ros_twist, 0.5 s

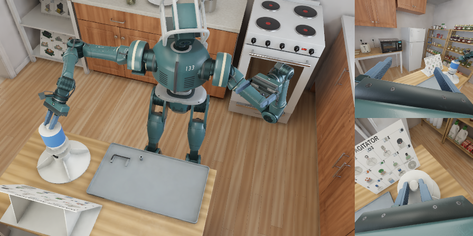R 474 -523 302, 60 -30 -74, -44 -90 0, 26. L 376 328 578, 78 -62 -7, -62 -76 -17, 110. Base. Camera 1240 172 1394, -65 -9 -76, -18 98 4

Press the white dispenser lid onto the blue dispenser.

right_twist: {linear: {x: -0.001, y: 0.005, z: 0.005}, angular: {x: 0.00, y: 0.00, z: 0.00}}
right_gripper: {position: 0.037}
left_twist: {linear: {x: 0.000, y: 0.000, z: 0.000}, angular: {x: 0.00, y: 0.00, z: 0.00}}
left_gripper: {position: 0.110}
cmd_vel: {linear: {x: 0.000, y: 0.000}, angular: {z: 0.000}}
